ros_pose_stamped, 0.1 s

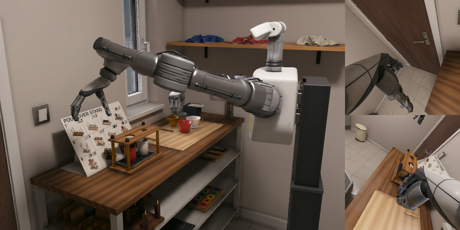R 573 -287 1069, 0 -1 -100, 37 93 -1, 10, tips 16 37 134, 26 62 135, 7 64 135, -11 46 60. L 677 409 1229, 0 0 -100, -71 -71 0, 104, tips 9 10 133, 25 -112 135, 7 -113 135, -11 -113 131. Base. Camera -7 1433 1564, 32 -91 -27, -94 -33 -1
right_pose: {position: {x: 0.5728, y: -0.2869, z: 1.0685}, orientation: {x: -0.190, y: -0.982, z: 0.005, w: 0.001}}
right_gripper: {position: 0.0096}
right_thumb: {thumb_x: 0.0164, thumb_y: 0.0373, thumb_z: 0.1338}
right_index: {index_x: 0.0256, index_y: 0.0624, index_z: 0.1354}
right_middle: {middle_x: 0.0068, middle_y: 0.0636, middle_z: 0.1348}
right_ring: {ring_x: -0.0109, ring_y: 0.0462, ring_z: 0.0600}
left_pose: {position: {x: 0.6766, y: 0.4086, z: 1.2291}, orientation: {x: 0.924, y: -0.383, z: -0.001, w: 0.001}}
left_gripper: {position: 0.1037}
left_thumb: {thumb_x: 0.0088, thumb_y: 0.0099, thumb_z: 0.1331}
left_index: {index_x: 0.0249, index_y: -0.1125, index_z: 0.1348}
left_middle: {middle_x: 0.0065, middle_y: -0.1126, middle_z: 0.1353}
left_ring: {ring_x: -0.0114, ring_y: -0.1131, ring_z: 0.1313}
base: {forward: 0.0000, left: 0.0000, turn_left: 0.000}

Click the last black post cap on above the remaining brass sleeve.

right_pose: {position: {x: 0.5893, y: -0.2330, z: 1.0816}, orientation: {x: -0.160, y: -0.987, z: 0.002, w: -0.002}}
right_gripper: {position: 0.0000}
right_thumb: {thumb_x: 0.0171, thumb_y: 0.0508, thumb_z: 0.1293}
right_index: {index_x: 0.0246, index_y: 0.0556, index_z: 0.1325}
right_middle: {middle_x: 0.0066, middle_y: 0.0585, middle_z: 0.1328}
right_ring: {ring_x: -0.0109, ring_y: 0.0463, ring_z: 0.0599}
left_pose: {position: {x: 0.6765, y: 0.4087, z: 1.2291}, orientation: {x: 0.924, y: -0.383, z: -0.001, w: 0.002}}
base: {forward: 0.0000, left: -0.0001, turn_left: 0.000}
